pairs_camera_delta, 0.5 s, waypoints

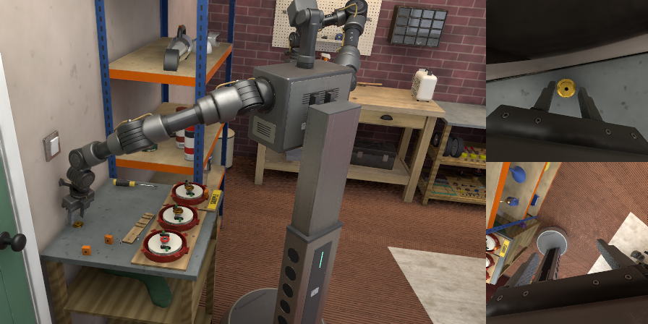R 245 -388 1972, -7 90 44, 77 -23 60, 110. L -642 215 1545, -29 80 53, 49 -35 80, 44. Base. Camera 949, 7 -90 -44

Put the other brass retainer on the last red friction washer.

R: position x=+0 y=+0 z=+0 | L: position x=-1 y=+13 z=+8 rotation rx=+0.0 ry=+0.0 rz=+0.1 | base forward=+0 left=+0 turn_left=+0.0
